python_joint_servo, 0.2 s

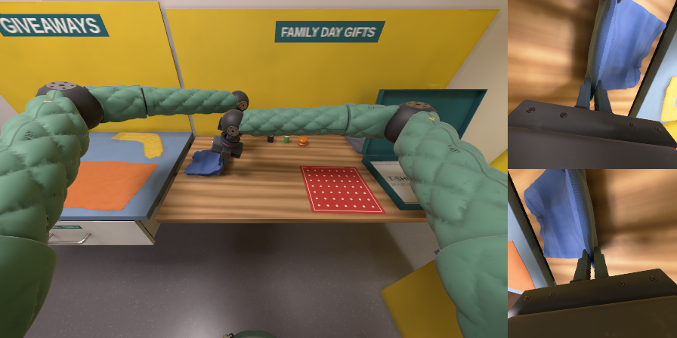R joints 92 24 -95 109 81 -66 87, 705 131 63, 17 33 -93, 3 -94 -33, 8. L joints 98 27 -105 86 96 -101 -122, 836 132 64, -17 33 -93, 3 94 33, 9. Torso joints 539. Base. Head 0 40. Camera 150 0 507, 76 0 -65, 0 -100 0
right.servo_j([1.599, 0.423, -1.650, 1.908, 1.409, -1.148, 1.522])
right.gripper.move(0.008)
left.servo_j([1.717, 0.475, -1.829, 1.508, 1.670, -1.763, -2.136])
left.gripper.move(0.009)
torso.move(0.539)
base.move(0.000, 0.000, 0.000)
head.move(-0.002, 0.699)

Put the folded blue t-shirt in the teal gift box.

right.servo_j([1.634, 0.395, -1.638, 1.892, 1.443, -1.207, 1.533])
right.gripper.move(0.006)
left.servo_j([1.730, 0.503, -1.797, 1.516, 1.692, -1.768, -2.156])
left.gripper.move(0.005)
